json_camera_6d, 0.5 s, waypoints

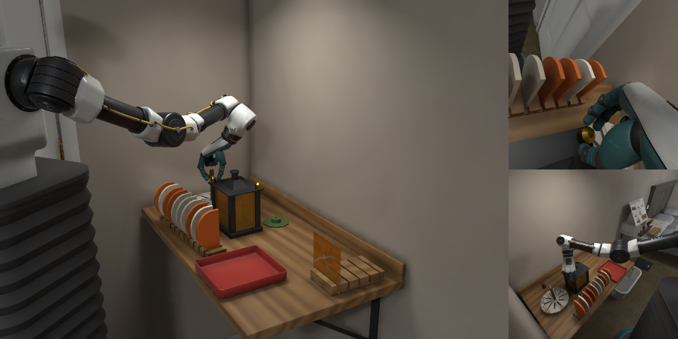R -138 23 1572, 1 95 30, -98 -4 17, 24, tips 14 27 125, 24 66 126, 6 66 125, -10 40 66, -21 39 60. Base. Camera 666, -1 -95 -30
{"arm": {"position": [-0.138, 0.023, 1.572], "rotation": [-0.176, 0.299, -0.938, -0.984, -0.041, 0.172], "gripper": 0.024, "thumb": [0.014, 0.027, 0.125], "index": [0.024, 0.066, 0.126], "middle": [0.006, 0.066, 0.125], "ring": [-0.010, 0.040, 0.066], "little": [-0.021, 0.039, 0.060]}, "base": [0.000, 0.000, 0.000]}

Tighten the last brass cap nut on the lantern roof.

{"arm": {"position": [-0.139, 0.026, 1.572], "rotation": [-0.440, 0.277, -0.854, -0.898, -0.120, 0.423], "gripper": 0.001, "thumb": [0.016, 0.040, 0.122], "index": [0.023, 0.057, 0.124], "middle": [0.006, 0.060, 0.123], "ring": [-0.010, 0.040, 0.064], "little": [-0.021, 0.039, 0.057]}, "base": [0.000, 0.000, 0.000]}
